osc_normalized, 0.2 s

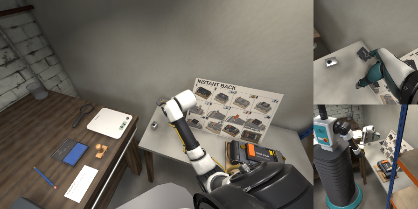R 452 -330 981, 1 0 -100, 92 -39 0, 96, tips 15 -9 124, 23 102 126, 6 102 125, -10 40 66, -22 39 59. Base. Head -26 46. Camera 64 -39 1537, 63 -30 -72, -44 -90 0

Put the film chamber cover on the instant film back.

[0.064, -0.038, -0.033, 0.002, -0.001, -0.028, -1.00, 0.000, 0.000, 0.000, 0.000, 0.000, 0.000, 0.000, 0.000, 0.000, 0.000, 0.000, 0.000, 0.000, 0.000, 0.000, 0.000, 0.000, 0.000, 0.000, 0.000]
